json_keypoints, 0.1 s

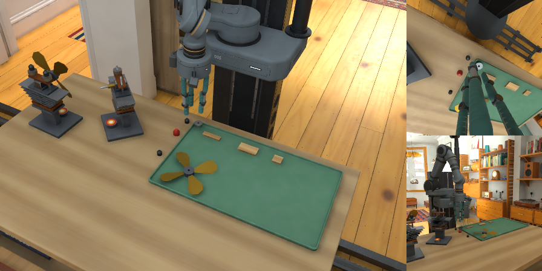R 316 -31 83, -1 -2 -100, -94 33 1, 38. Base. Camera 1233 449 899, -67 -32 -67, -46 89 3
{"arm": {"points": [317.9, -28.6, 203.1, 343.6, -40.3, 82.9, 289.3, -21.0, 83.2]}, "base": [0.0, 0.0, 0.000]}

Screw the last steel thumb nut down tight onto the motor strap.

{"arm": {"points": [312.5, -13.9, 176.1, 339.4, -21.9, 55.9, 283.5, -7.4, 56.3]}, "base": [-0.1, -0.1, 0.000]}
